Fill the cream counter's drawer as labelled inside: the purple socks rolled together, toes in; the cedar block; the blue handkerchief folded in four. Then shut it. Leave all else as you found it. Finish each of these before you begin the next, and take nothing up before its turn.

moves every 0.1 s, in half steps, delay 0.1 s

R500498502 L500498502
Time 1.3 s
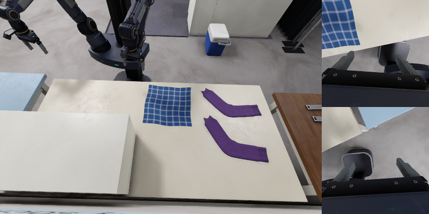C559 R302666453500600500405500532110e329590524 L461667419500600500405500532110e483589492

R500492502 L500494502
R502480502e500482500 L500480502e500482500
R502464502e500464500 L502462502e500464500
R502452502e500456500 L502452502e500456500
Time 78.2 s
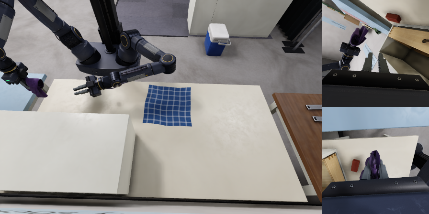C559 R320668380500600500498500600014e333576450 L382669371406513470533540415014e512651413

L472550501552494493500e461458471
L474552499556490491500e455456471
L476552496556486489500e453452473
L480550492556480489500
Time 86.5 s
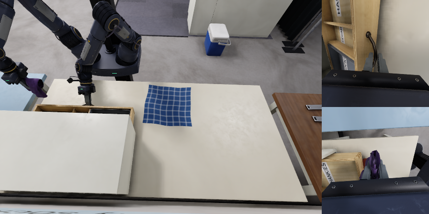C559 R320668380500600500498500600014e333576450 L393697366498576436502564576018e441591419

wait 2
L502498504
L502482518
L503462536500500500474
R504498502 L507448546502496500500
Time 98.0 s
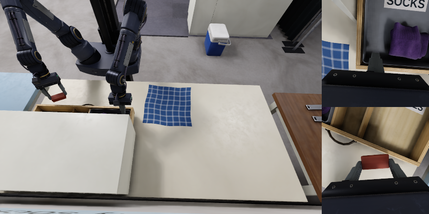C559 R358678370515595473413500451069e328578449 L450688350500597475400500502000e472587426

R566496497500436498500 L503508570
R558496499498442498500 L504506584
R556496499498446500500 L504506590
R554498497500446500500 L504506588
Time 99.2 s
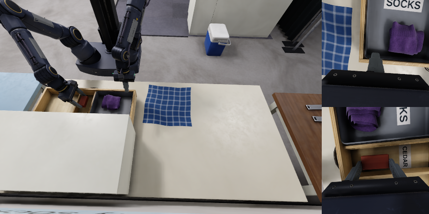C559 R388689368531595499497500400069e330591424 L452680384499597474400500502000e477576455

R500542502 L532462483
R498530502 L538472489
R498514502 L526486495
L508494498
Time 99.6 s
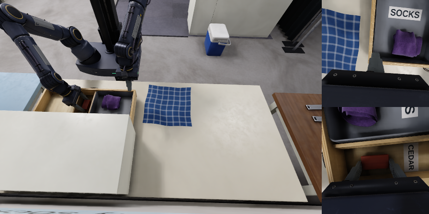C559 R387697368531595499496500400069e330595419 L458673381499597474400500502000e479575459

hold
hold
R500498502500500500517
hold
hold
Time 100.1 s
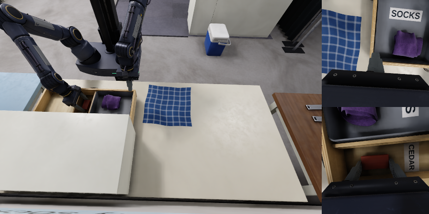C559 R387697368531595499496500400069e331595419 L459673380499597474400500502000e479575459

hold
R500496502
R500474502
R500448502
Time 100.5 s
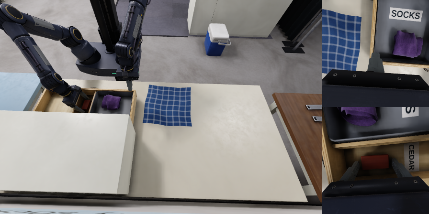C559 R387697368531595499496500400086e331595419 L459673380499597474400500502000e479575459

R498430506502506500500
R496428512504514502460 L498498500500500500540
R491440528506538506500 L486498490506500500540
R485454544510564510500 L474496479512500500540
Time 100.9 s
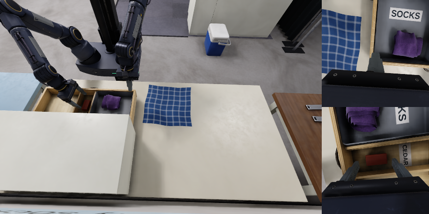C559 R387684369531595499491501400086e330589426 L459673380499597474400500502000e479575459

R481466554512578512500 L469494473514500500540
R479478558514582514500 L469494473514500500540
R479482560514584514500 L469494473514500500528
R479482560514586514500 L471496473514500500500
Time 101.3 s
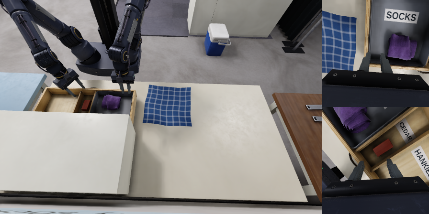C559 R383676380520598493441506420052e334580440 L453672375500599484400500502032e476577449

R479482560514584514500 L471496473514500500500
R479482562514584512500 L471494475514500500500
R481482558514578512500 L472494477512500500500
R485484550512568510500 L476496480510502500500
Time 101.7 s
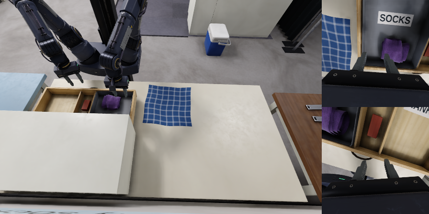C559 R379673393506600495404504471046e336575452 L446671368500600495400500502045e472580438

R491492530508540506500 L486498488
R496496512 L496498498502500500500
hold
R500498502500500500500
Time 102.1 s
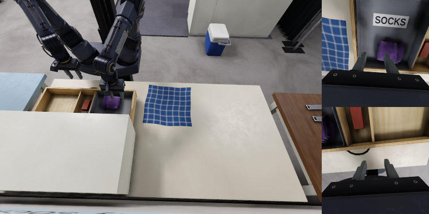C559 R377671400500600500400500504046e336574455 L443671365500600500400500503045e469582433

R500500502
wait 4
L502498502
hold
hold
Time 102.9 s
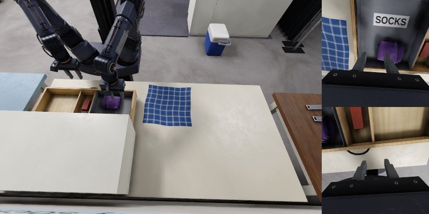C559 R377671400500600500400500504046e336574455 L443671365500600500400500503045e469582433

hold
B500502500
B500507500
B499515500
B499524500
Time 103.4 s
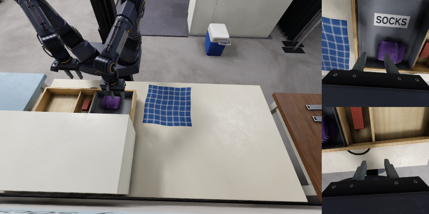C559 R378671400501600500400501504046e337574455 L444671365500600500400500503045e471582433

B499532499
B498540499
B498546499
R502498502 B498552499
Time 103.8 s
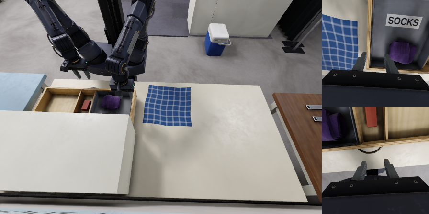C559 R391671400501600500400501504046e351574456 L458671365500600500400500503045e484582433

B498558499
B497562500
B497565499
B497568499
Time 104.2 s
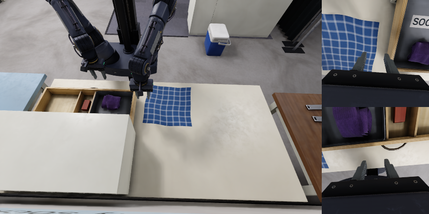C559 R416671400500600500400500504046e375574456 L482671366500600500400500503045e508582433

B498570499
B498572499
B497570499
B497569499
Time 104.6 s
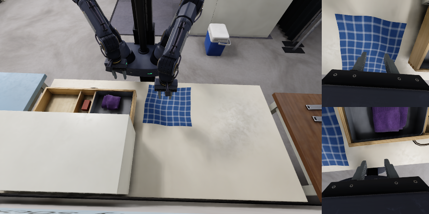C559 R446671401500600500400500504046e405574457 L512671366500600500400500503045e538582433

B497566499
B498563499
B498559499
B498554499
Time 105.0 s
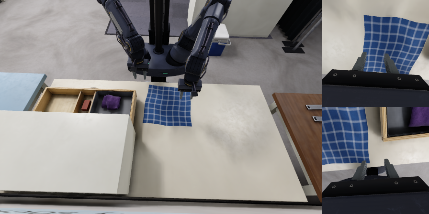C559 R475671401500600500400500505046e434574457 L541671366500600500400500504045e567582434

B498548500
B498541500
B498535499
B499527499
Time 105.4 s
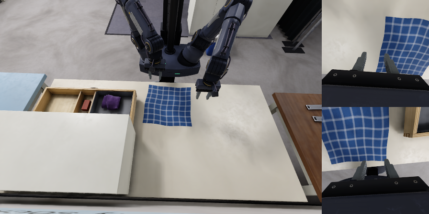C559 R496671401500600500400500505046e456574458 L562671366500600500400500504045e589582434

B499518500
B500510500
hold
hold
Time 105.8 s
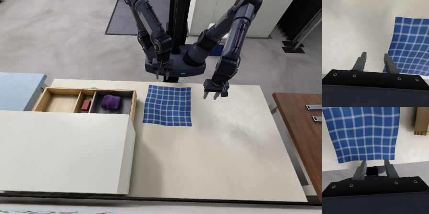C559 R505671402500600500400500505046e464574458 L571671366500600500400500504045e597582434

hold
hold
R506504506 L474504495
R512510510 L443510484
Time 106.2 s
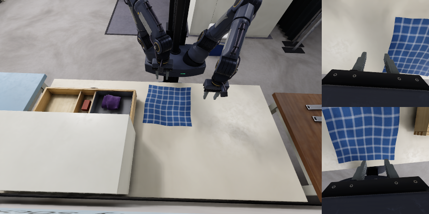C559 R504671402500600500400500505046e464574458 L570671366500600500400500504045e597582434

R516516513 L415516477500502500500
R521520515500502500500 L405520473
R525522517 L395520472
R527522517 L391520470498502500500
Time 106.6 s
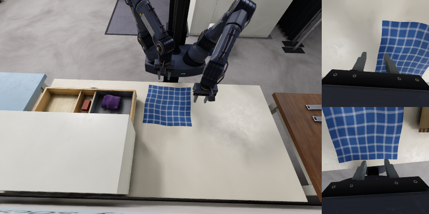C559 R508674404500600500400500506046e466574456 L554674361500600501400500505045e589586425

R523520517 L393520470
R525522517500502500500 L391522470
R525524515 L395524471500502500500
R523530515 L399530471
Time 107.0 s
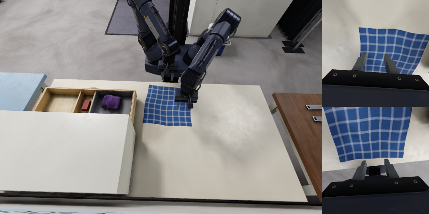C559 R513679407500600500400500506046e470574453 L531679354501600500400501506045e573595415

R518542511 L425544478498502502500
R512556510 L454556488
R506558506 L480556495
R502548502 L494548500
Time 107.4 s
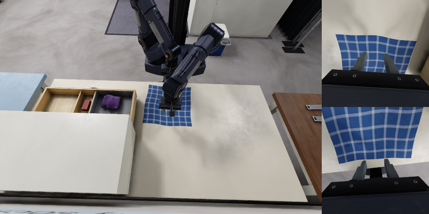C559 R517689409500600500400500507046e476576448 L514688349500600500400500507045e560606408

R500526502 L502526502
L502508502
hold
hold
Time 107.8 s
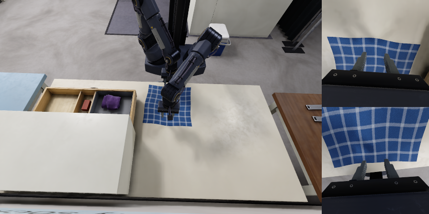C559 R517695410500600500400500507046e479577444 L513695349500600500400500507045e558609407

R502524502 L502522502
R502546502 L502546504
R502550502 L504552504
R502540502 L502540504
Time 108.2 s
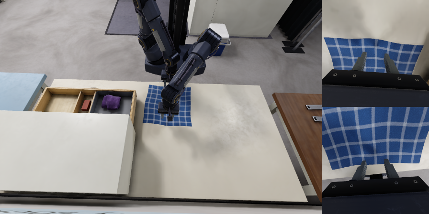C559 R517701410500600500400500507046e482579440 L513700349500600500400500507045e558611406

R500532502 L500532504
R500526502 L500526502
R500516502 L500514502
L502506502
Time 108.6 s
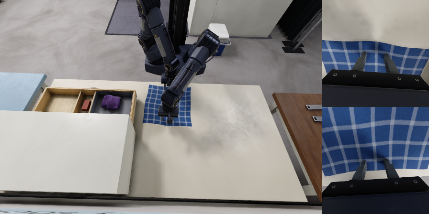C559 R517708409500600500400500507046e487582435 L513708350500600500400500507045e557614404

hold
R500508502500500500490 L502506502500500500490
R500508502500500500490 L502506502500500500490
R500506502500500500490 L502506502500500500490
R500508502500500500490
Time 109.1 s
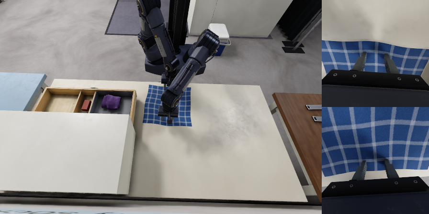C559 R518708409500600500400500507041e487582435 L513708350500600500400500507045e557614404

R500508502500500500490 L502506502502500500490
R500506502500500500490 L502506502502500500490
R500506502500500500490 L502506502500500500490
R498508502500500500490 L500506502500500500490
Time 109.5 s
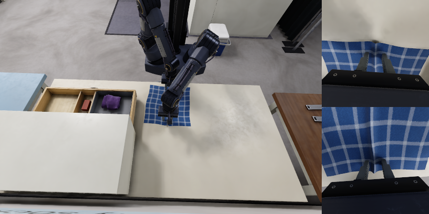C559 R518708409500600500400500507027e487582435 L513708350500600500400500507026e557614404

R498508502500500500490 L500506502500500500490
R500506502500500500490 L500506502500500500490
R500506504500500500491
R500506504498500500492
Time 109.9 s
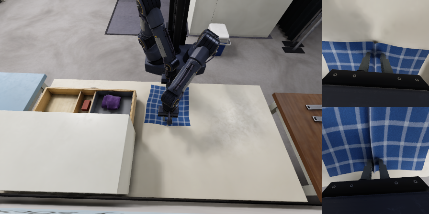C559 R518708409500600500400500507017e487582435 L513708350500600500400500507026e557614404

R498508504498500500492 L502506504500500500492
R500508502500500500495 L502506504500500500492
hold
L502506502500500500495
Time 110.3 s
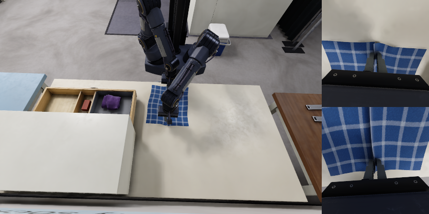C559 R518708409500600500400500507007e487582435 L513708350500600500400500507007e557614404

hold
hold
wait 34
R490480504 L494478504
R482450505 L486450504
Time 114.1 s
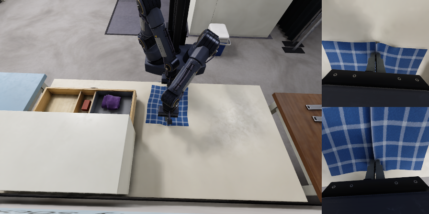C559 R518708409500600500400500507002e487582435 L513708350500600499400500507002e557614404

R480422503 L478420505500500500500
R478412503 L478412507
R478410503 L478408505
R478410503 L478408505
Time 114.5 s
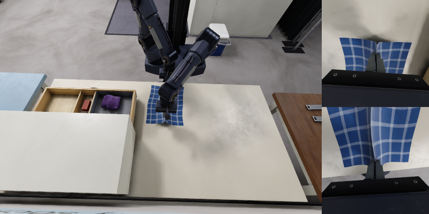C559 R513693410500600500400500507002e476576446 L509694350500600500400500507002e556609408

R484410503500500502500 L484408503
R498418500500500504500 L496418502500500502500
R530454499502500508500 L528456501500500506500
R558496498502500512500 L558496498502500510500
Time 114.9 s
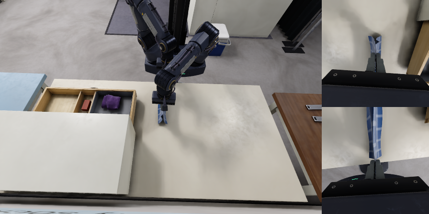C559 R510674410500600499400500507002e466573459 L506674350499600500400499507002e555604411

R570522496500500514500 L572522496502500514500
R568530496500500514500 L568528498500500514500
R558536500500500514500 L558534498501500516500e568494494
R552540500501500516500 L552540498501500518500e568502490
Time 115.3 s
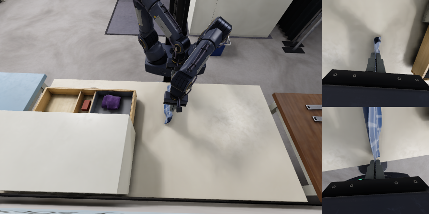C559 R523677408490599501401490507002e479575450 L519677350490600501401490507002e568599412

R548542498501500518500 L548540498501500518500
R546542498501500518500 L546540498501500518500
R548544498501500518500 L548542498501500520500
R548542498501500518500 L548542498503500518500
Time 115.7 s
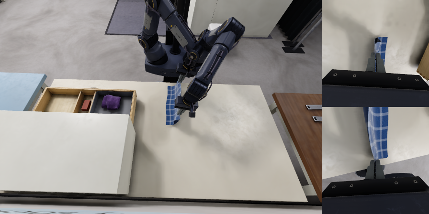C559 R534686408476597502403476507002e497580441 L530686349477597501403477507002e582600410

R546542498501500518500 L546540498503500518500
R546542498501500518500 L546542498501500520500
R546542498501500518500 L548542500501500520500
R546540498501500518500 L546540500501500518500
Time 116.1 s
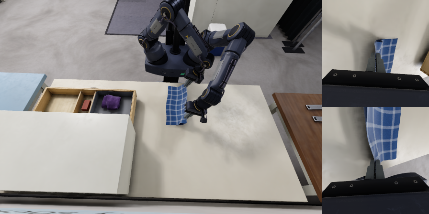C559 R545695407463593503408463507002e516590436 L541695348463593503407463507002e595604408

R542538499501500516500 L542536499501500516500
R536534499500500514500 L536532499501500516500
R520518501500500508500 L520518499
hold
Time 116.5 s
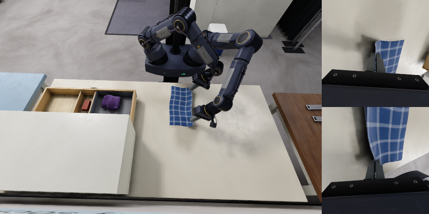C559 R555704406451587503413451506002e531602434 L550704347451587503413451506002e607611406

hold
hold
R498500500
hold
R498500500
